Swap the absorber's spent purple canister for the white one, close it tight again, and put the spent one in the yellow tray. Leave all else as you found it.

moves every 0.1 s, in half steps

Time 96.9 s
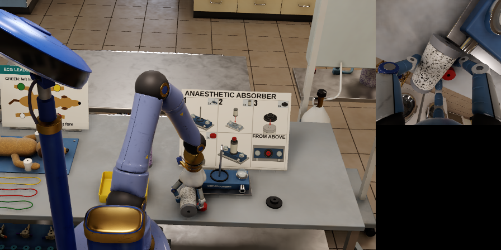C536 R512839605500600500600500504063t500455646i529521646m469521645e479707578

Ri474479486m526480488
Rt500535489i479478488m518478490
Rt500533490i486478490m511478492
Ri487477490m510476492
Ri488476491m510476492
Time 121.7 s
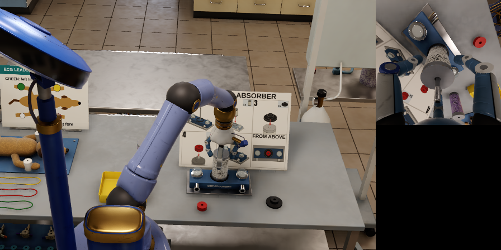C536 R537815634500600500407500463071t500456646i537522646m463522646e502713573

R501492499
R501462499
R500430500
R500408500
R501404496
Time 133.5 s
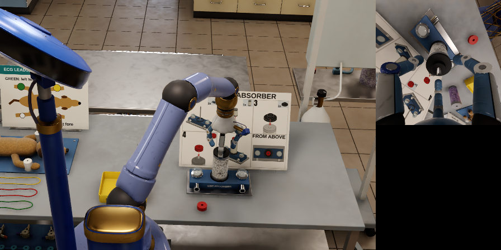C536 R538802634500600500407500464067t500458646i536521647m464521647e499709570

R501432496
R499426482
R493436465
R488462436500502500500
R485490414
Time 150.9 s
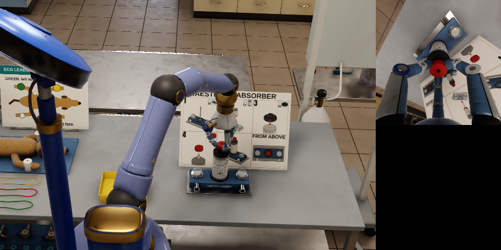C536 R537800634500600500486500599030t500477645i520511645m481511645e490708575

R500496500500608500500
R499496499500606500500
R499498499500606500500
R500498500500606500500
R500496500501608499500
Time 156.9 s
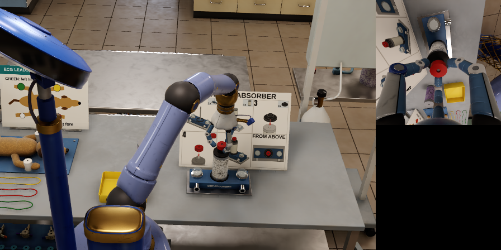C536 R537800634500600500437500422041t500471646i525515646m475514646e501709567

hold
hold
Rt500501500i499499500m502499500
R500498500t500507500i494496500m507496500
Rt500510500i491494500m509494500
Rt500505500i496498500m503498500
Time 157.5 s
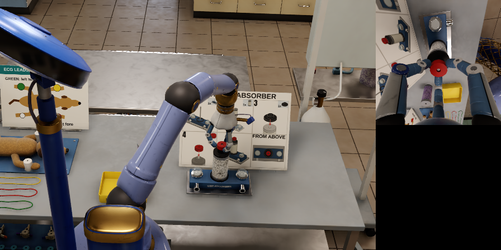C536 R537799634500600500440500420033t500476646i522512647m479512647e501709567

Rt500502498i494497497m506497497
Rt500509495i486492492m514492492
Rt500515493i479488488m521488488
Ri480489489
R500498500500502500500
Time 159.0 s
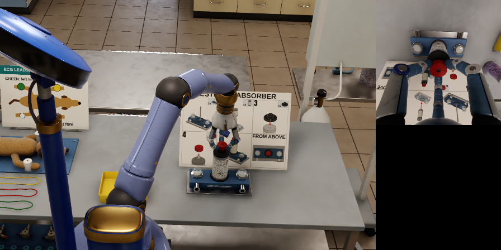C536 R537800634500600500417500556030t500477646i520511646m481511646e494708572

R500498500500608500500
R499498499500606500500
R499498499500608500500
R500498500500608500500
R500498500500608500500
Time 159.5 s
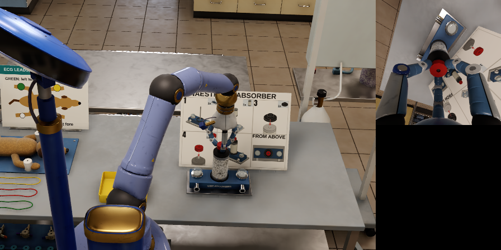C536 R537800634500600500507500600030t500477646i520511645m480511646e489708575

R500498500500606500500
R500498500500606500500
R500498500500608500500
R500498500501608499500
R500498500501606499500
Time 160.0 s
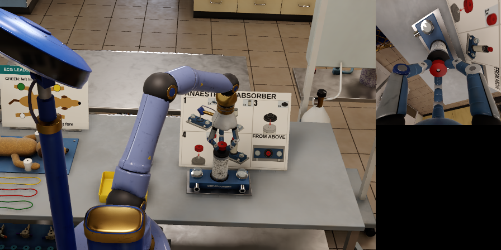C536 R537800634500600500589500545030t500477646i520511645m480511646e485709579

R500498500500608500500
R500498500500608500500
R500498500500608500500
R500498500500608500500
R500498500500608497500
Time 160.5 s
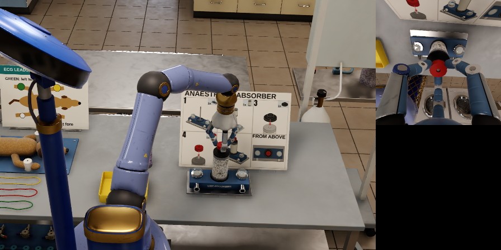C536 R537800634499600500584501446030t500477646i520511645m480511646e480711583

R500498500500606497500
R500498500500606500500
R500498500500606500500
R500498500500606500500
R500496500499606499500
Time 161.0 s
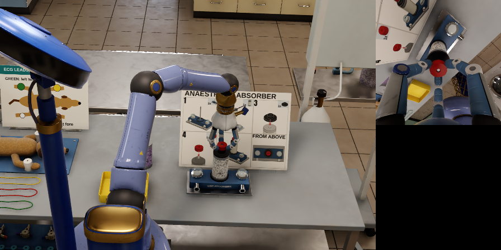C536 R537800634499600500497500400030t500477646i520512645m480511646e475714588

R500496500499608499500
R500498500501602499500
R501498499501576499500
R501498499500546500500
R500498500499522501500
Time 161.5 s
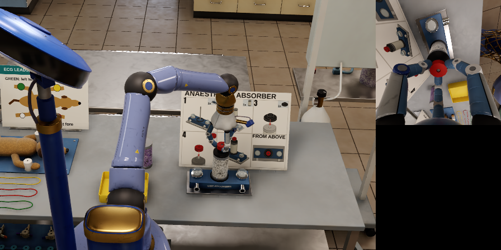C536 R537800634500600501426501433030t500477646i520512645m480511646e470717592

Rt500514493i482489490m519489489
R501498499499502499500
hold
hold
R501496499500496500500t500511496i486492494m515491493
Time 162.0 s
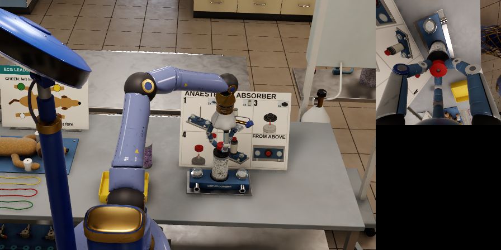C536 R537800634500600500424500436030t500477645i520511645m480511646e470718593

R500496500500492500500t500504499i495497498m505497498
R500498500500482500500t500499500i501500500m500501500
R500498500500464500500t500499500i501500500m499501500
R500498500500434500500t500498500i502500500m499501500e507492490
R501500499500408500500t500498500
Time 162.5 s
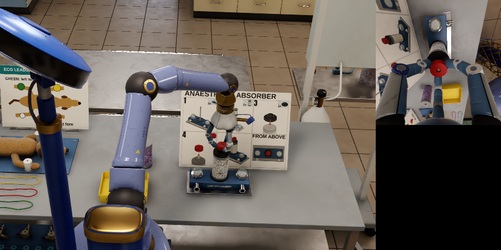C536 R537800634500600500447500415034t500475646i522513646m478512646e471716591

R499500499500396500500i502500500
R500500500500392500500m500501499
R500500500499394501500i501501500m499502500
R500500500499394501500t500499500i501501500m498502500
R500498500500394500500
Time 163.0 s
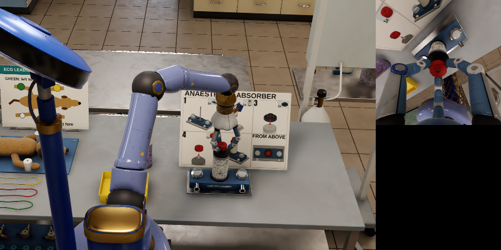C536 R537800634500600500545500411038t500473646i523513646m477514646e477713586

R499498499500392500500t500498500i501501500
R500498500500392500500m499500500
R500500500499394501500t500499500i501501500
R500500500500394503500t500499501
R500500500501394501500
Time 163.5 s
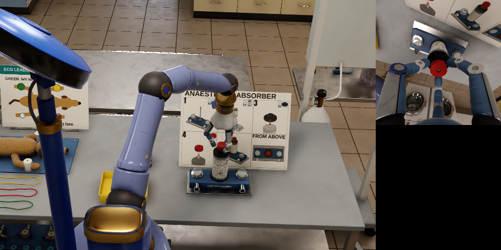C536 R537800634500600500600500493041t500471646i525514646m475514646e482710581

R501500499500394500500
R500498500500392500500
R500498500500394500500
R500500500499394501500
R500500500499392501500
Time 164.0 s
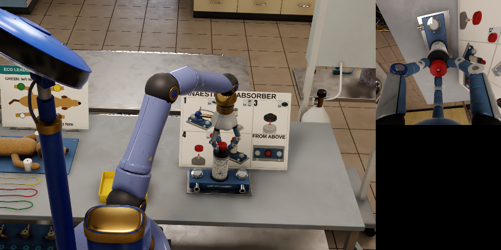C536 R537800634500600500557500582042t500471647i525515646m475514646e487709577

R500500500500394500500
R500500500500394500500
R500500500500394500500
R500500500500394500500
R500498500500394500500
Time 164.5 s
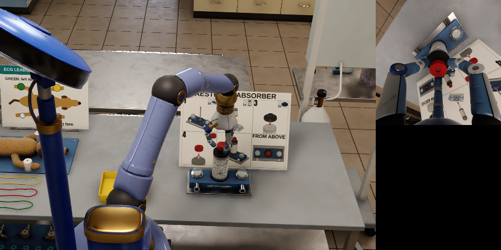C536 R537800634500600500459500591042t500471647i525515646m475514646e492708573

R500498500500394500500
R500500500500394500500
R500500500500394500500
R500500500500394500500
R500500500500392500500
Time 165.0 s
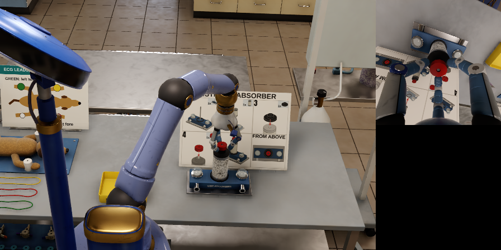C536 R537800634500600500401500511042t500471647i525515646m475514646e497708570

R499500499500394500500
R499500499500394500500
R500500500500398500500
R500500500500424500500
R500500500500454500500
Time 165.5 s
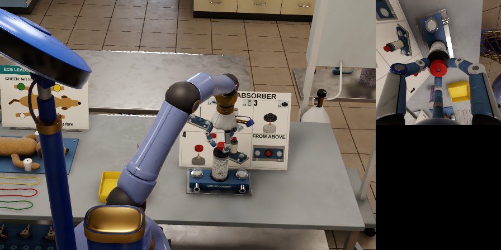C536 R537800634500600500432500427042t500471647i525515646m475514646e501709567

R500498500500478500500
hold
hold
hold
Rt500506500i496498500m504498500
Rt500512500i491495500m509495500
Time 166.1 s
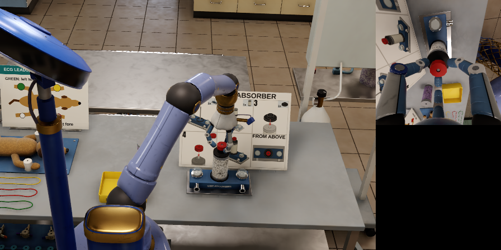C536 R537800634500600500439500420040t500472647i524514646m476514646e502709566

Rt500504500i498498500m502499500
Rt500506497i492495497m508495497
Rt500514492i483490490m518489490
Rt500523488i473484483m528484483
R500500500500508500500t500520490i476486486m524486485
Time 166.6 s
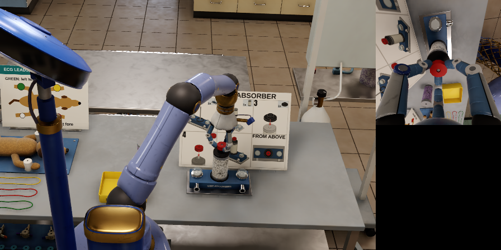C536 R537800634500600500439500420029t500478646i520511645m480511646e502709566

R500500500500522500500t500514494i482490491m518489490
R500500500500550500500
R500500500500582500500
R500500500500600500500t500516493i480489490m519488489
R500500500500608500500t500518491i477488487m522486487
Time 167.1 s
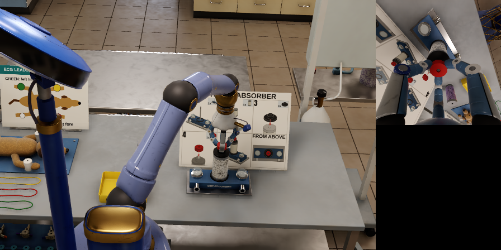C536 R537800634500600500406500467029t500478646i520511645m481511646e499709568

R500500500500608500500t500520490i475486485m524485485
R500500500500608500500t500521489i474486484m525484483
R500500500500606500500
R500500500500606500500
R500498500500606500500
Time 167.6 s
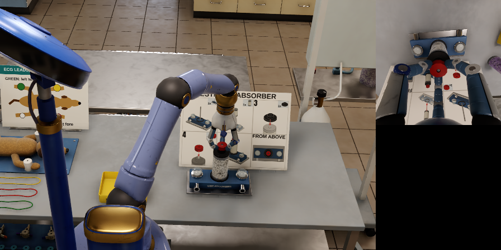C536 R537800634500600500424500565029t500478646i520511645m481511645e494708572

R499498501500608500500
R499500501500608500500
R500498500500606500500
R500498500500606500500
R500498500500606500500
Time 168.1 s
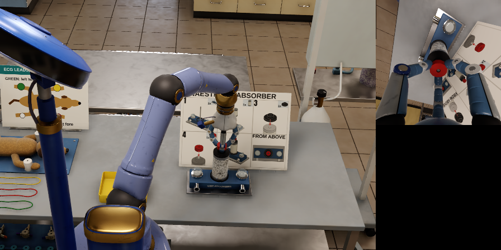C536 R537800634500600500517500598029t500478646i520511645m481511645e489708575

R500498500500608500500e476504518
R500498500500608500500
R500498500500606500500
R500498500500606500500
R500498500500608500500
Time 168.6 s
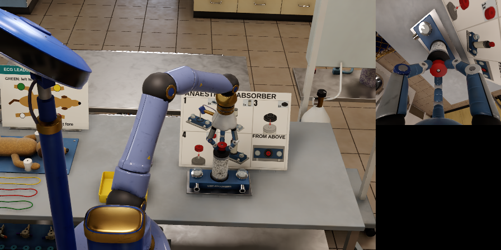C536 R537800634500600500593500536029t500478646i519511645m481511645e484710580

R500498500499608499500
R500498500499606499500
R500498500501608499500
R500498500501608499500
R500498500500606500500
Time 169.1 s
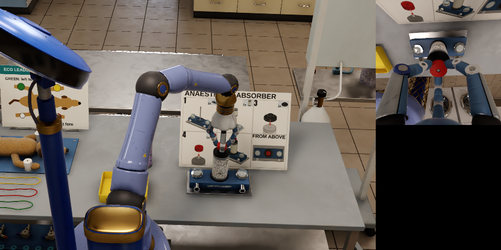C536 R537800634500600500578500437029t500478646i519511645m481511645e479711584

R500498500500606500500
R500498500499606499500
R500498500499606499500m525483483
R500498500501606499500
R501498499501608499500
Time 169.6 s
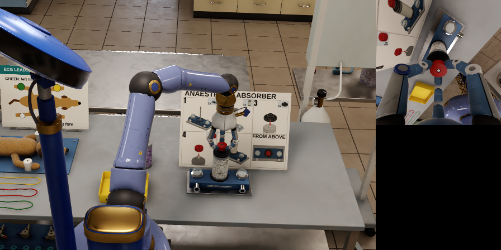C536 R537800634500600500486500401029t500478645i519511645m481511645e474715589

R501496499500608500500
R500498500500592500500
R500498500500562500500
R500498500500534500500
Rt500515493i480490489m518486489
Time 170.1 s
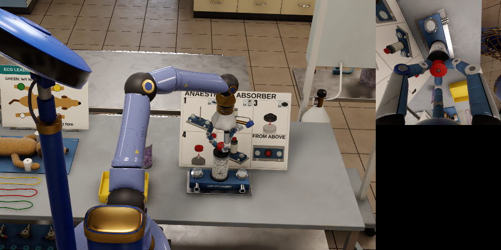C536 R537800634500600500425500434029t500478645i520511645m481511645e470718593

hold
Rt500517492i477488487m521485487
Rt500520490i475487485m524484484
Rt500510496i487493494m513491494
R500498500500498500500t500499500i500500501m500500501
R500498500500488500500i501500500m499500500
R500498500500476500500t500499500i501501500m499501500
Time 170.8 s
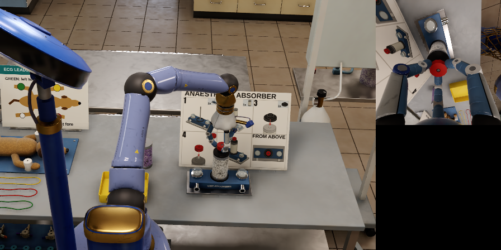C536 R537800634500600500427500432032t500476646i521512646m479512647e470718593

R500500500500452500500t500499499i501501499m499501499
R501500499500424500500t500498499i502500499m498501499
R501500499500408500500m498501499
R500500500500402500500
R497500500500400500500m500501500
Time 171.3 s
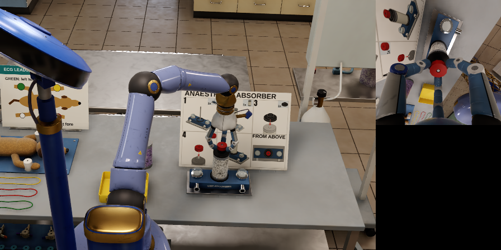C536 R537800634500600500490500401037t500474645i523513645m477513645e474714589

R500498500500400500500t500499501i501501501m499501501
R501498499500402500500t500498501m499501501
R500500500500402500500i501502501
R500500500500416500500t500498501i501501501m499501501
R500498500500442500500
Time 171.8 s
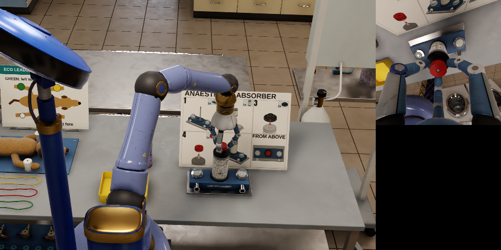C536 R537800634500600500573500431040t500472646i524514646m476514646e479711584

R500500500499466501500
hold
R500500500500498500500
hold
hold
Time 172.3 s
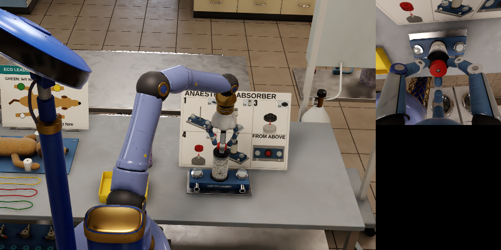C536 R537800634500600500582500443042t500471647i525514647m475514647e480711583

Rt500506500i495497500m506497500
Rt500511500i490494500m510494500
Rt500507497i490494496m510494496
Rt500517492i478487488m522487488
Rt500526485i468481476m533481476
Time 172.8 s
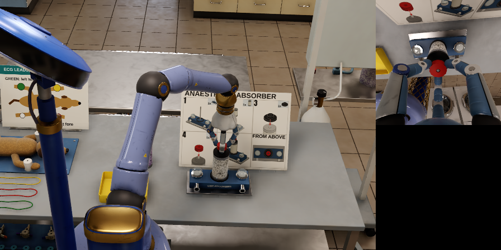C536 R537800634500600500582500443030t500477646i519511646m480511646e480711583

Rt500529484i466480475m534481474
R500498500500508500500t500528485
R500496500500524500500t500527485i468481476
R500496500500536500500m533481476
R500496500501544499500i467482476
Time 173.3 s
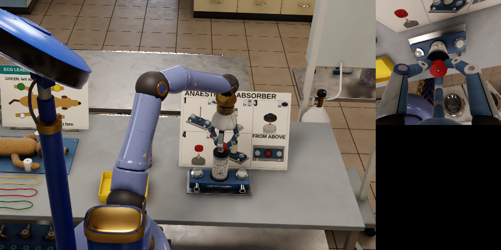C536 R537800634500600500569500428029t500478645i520510646m482512646e479712584

R500496500501550499500
R500496500500550500500
R500496500500550500500i465484475m530478476
R501496501500552500500
R501496501500550500500
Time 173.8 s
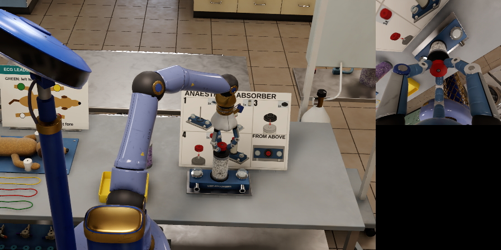C536 R537800634500600500527500404028t500478645i521509646m483513646e477713586

R501496501500550500500e486508514
R500496500500544500500i463486475m529476476
R501496501500530500500
R501496499500520500500i462488475m527474476
R501496499499518499500
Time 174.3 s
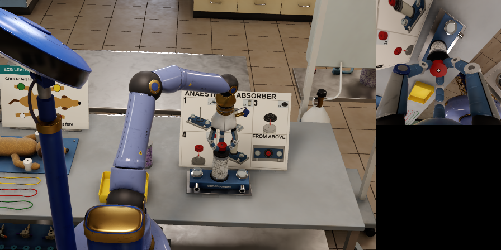C536 R537800634500600500497500400028t500478645i521508646m484514645e474714589

R501496499499518499500
R501496499500518500500
R501496499500518500500i462489475m526473476
R500500500500494500500
hold
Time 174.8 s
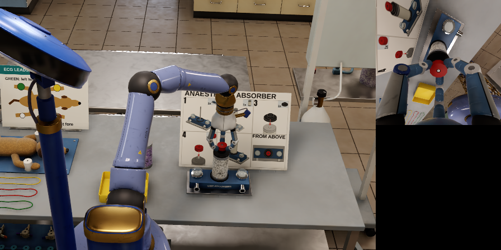C536 R537801634500600500492500400028t500478645i521509646m483513646e474715589

hold
Ri462489475m527473476
hold
Rt500517492i475493487m519485488
Rt500503499i495499499m503497499
Rt500499500i501500500m499500500
Rt500498500i501501500m499500500
Rt500498500i501501500m498500500
Rt500498500i501502500m498500500
Rt500492500i506505500m491503500
Rt500486501i511509500m486505500
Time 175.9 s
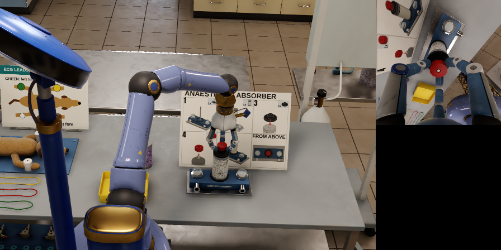C536 R537801634500600500491500400037t500473646i524511646m479515646e474715589

R500498500t500482501i514511500m483507500
Rt500481500i516511500m483508500
Rt500482500i516510500m483509500
hold
hold
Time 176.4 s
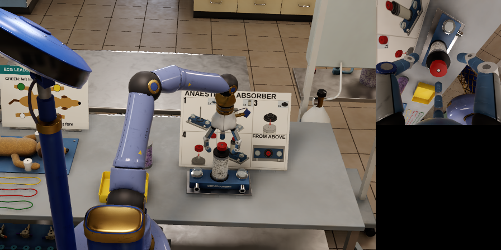C536 R537800634500600500491500400089t500447647i545526647m455526647e474715589

hold
Ri501501500
hold
R500490500
R500470500
R493452501
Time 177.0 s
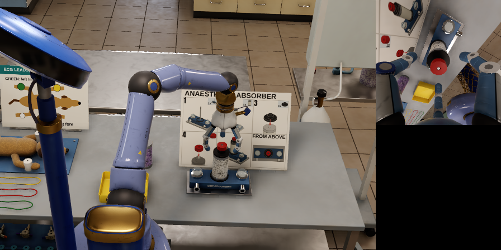C536 R537797634500600500491500400095t500445647i548527647m452528646e473714588

R476440507500498500500
R453444518500494500500
R426468528500490500500
R408492535499488501500
R402510538499488501500
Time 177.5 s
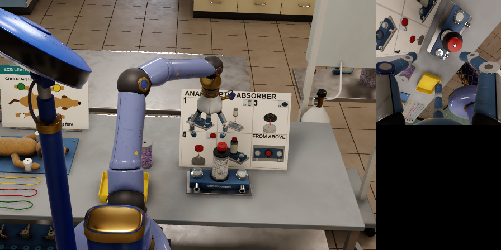C536 R521787640500600500498500400095t500445647i548527647m452528646e465709583

R405522538500490500500
R406530536500490500500
R405534535500488500500
R408538535499488501500
R411540535501488501500
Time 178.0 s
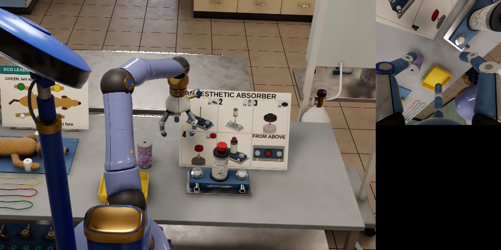C536 R495795650501600499509499400095t500445647i548527647m452528646e454710584

R412544533501488501500
R414546532500490500500
R415550533500490500500
R425550529501488501500
R445542518501490501500
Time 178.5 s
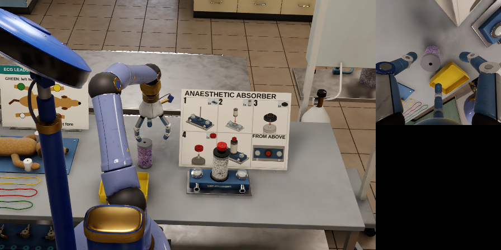C536 R472809659501600499520499402095t500445647i548527647m452528646e444717589

R467530510
R486514506501498501500
hold
hold
hold
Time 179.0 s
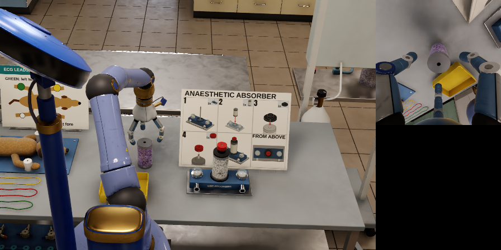C536 R467813661500600500522500402095t500445647i548527647m452528646e442719590

R500526497t500505500i496498500m504497500
R499552496t500510500i491495500m509495500
R497558497t500512500i490494500m511494500
R500548497t500512500i490494500m511494500
R500528497t500512500i490494500m510494500
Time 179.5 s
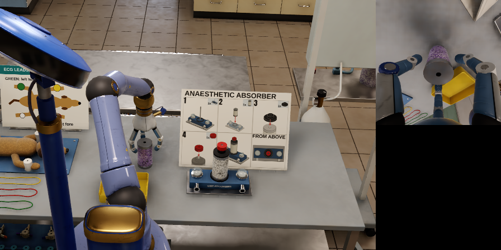C536 R467824660500600500522500402072t500456647i539522647m462522646e442723594

Rt500512500i489494500m510494500
R500500500t500512500i489494500m510494500
Rt500503499i496498499m504498499
Rt500509497i489494496m512493496
Rt500517493i479488490m522487490
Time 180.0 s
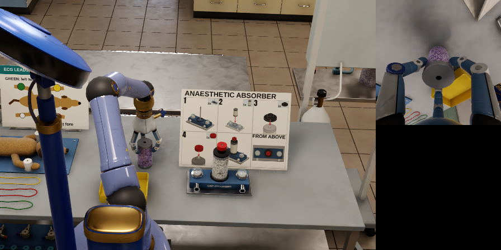C536 R467825660500600500522500402051t500467646i529517646m471517646e442723594

R500496500t500522491i474485487m526484487
R500484500t500521492i475485488
R500466497m525485488
R494444486500498500500
R486428472500496500500
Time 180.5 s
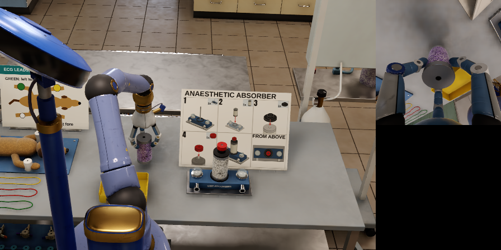C536 R466817658500600500523500403049t500468646i528517646m471517646e442719591

R479428450500494500500
R472440435500492500500
R468452428499490499500
R465462419497490500500
R464472415497490500500
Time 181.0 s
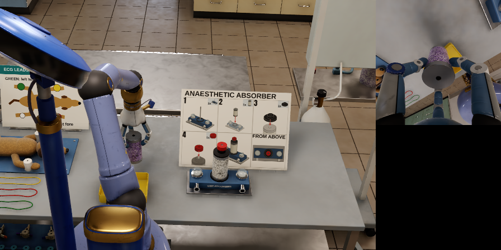C536 R457803639500600501531501405049t500468646i528517646m471516646e441704571

R464484415497490500500
R465500419497490500500
R468516428497490500500
R479528453499492499500
R492530480
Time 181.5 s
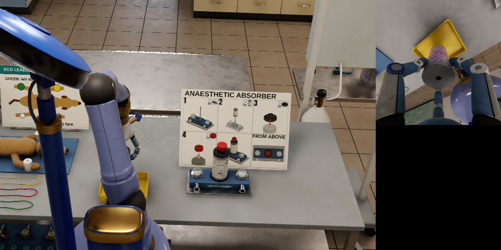C536 R450807621501600500539500408049t500468646i528517646m471516646e445697555

R499518493499498501500
R500504497
hold
hold
hold
hold
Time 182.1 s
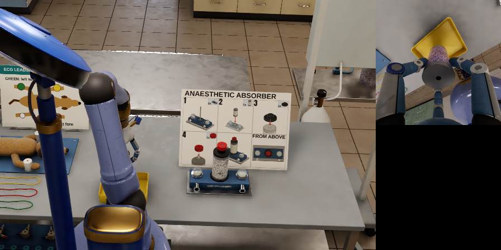C536 R450808621500600500540500408049t500468646i528517646m471516646e445697556

R500520500
R500542500i477485489m526485488
R501560501
R503566500
R501552499
